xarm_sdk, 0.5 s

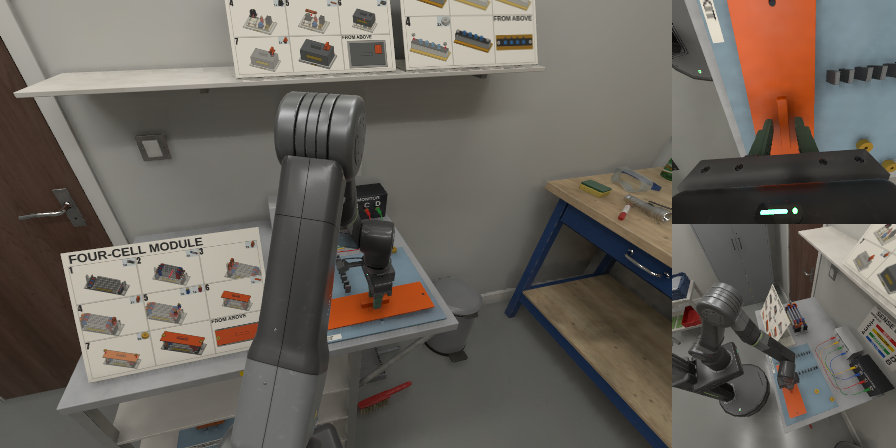R 409 -346 45, 4 -5 -100, 99 -16 4, 30. Base. Camera -87 -34 711, 75 -30 -58, -37 -93 0
arm.set_servo_cartesian([409.1, -346.4, 45.0, 177.5, 2.7, 80.5])
arm.set_gripper_position(235)
base.move(0.0, 0.0, 0.0)

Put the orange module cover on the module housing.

arm.set_servo_cartesian([408.4, -346.3, 36.9, 177.5, 2.7, 80.5])
arm.set_gripper_position(3)
base.move(0.0, -0.1, 0.0)
